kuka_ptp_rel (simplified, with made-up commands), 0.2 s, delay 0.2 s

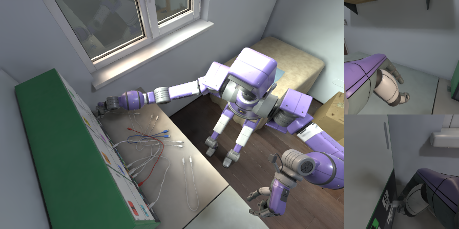R joints 93 50 -5 35 -1 -66 90, 564 -753 119, 53 -19 -83, -39 -92 -4, 1, tips 9 35 124, 16 57 126, 7 45 63, -10 43 57. L joints 120 68 -61 129 58 -78 99, 540 201 302, 43 -44 -79, -85 -50 -19, 13, tips 15 -27 124, 15 -67 125, 6 -44 74, -10 -40 66. Torso joints 343. Base. Camera 717 36 1006, -40 -37 -84, -59 81 -7

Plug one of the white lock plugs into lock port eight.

R: PTP_REL {A1 -6.15, A2 1.00, A3 3.06, A4 5.31, A5 2.69, A6 2.59, A7 1.02}
R: GRIP(0.0)
L: GRIP(13.0)
